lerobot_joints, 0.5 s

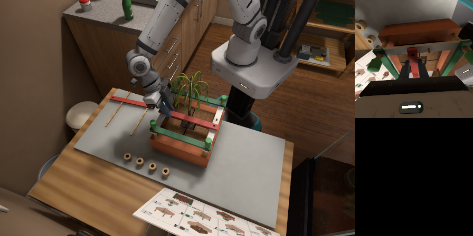R joints 7 34 101 25 61 -136, 560 23 176, -17 39 -90, -91 -41 0, 21. Torso joints 489. Camera 857 387 797, -39 -42 -82, -72 70 -1
{"j1.pos": 6.8, "j2.pos": 33.5, "j3.pos": 101.2, "j4.pos": 24.7, "j5.pos": 61.2, "j6.pos": -135.7, "grip.pos": 19, "t1.pos": 488.6}

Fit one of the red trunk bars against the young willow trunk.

{"j1.pos": 6.8, "j2.pos": 33.9, "j3.pos": 101.3, "j4.pos": 24.8, "j5.pos": 60.9, "j6.pos": -135.9, "grip.pos": 0, "t1.pos": 488.6}
